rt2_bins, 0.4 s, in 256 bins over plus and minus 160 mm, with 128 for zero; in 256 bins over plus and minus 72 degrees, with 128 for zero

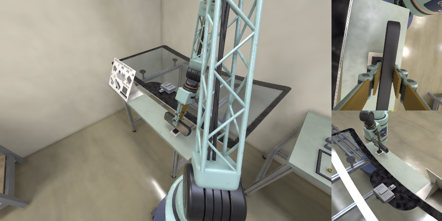R 401 -276 51, 0 34 -94, 1 94 34, 27. Camera 41 155 683, 54 -49 -69, -67 -74 0

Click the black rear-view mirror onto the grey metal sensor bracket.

0 132 126 155 128 128 128 235
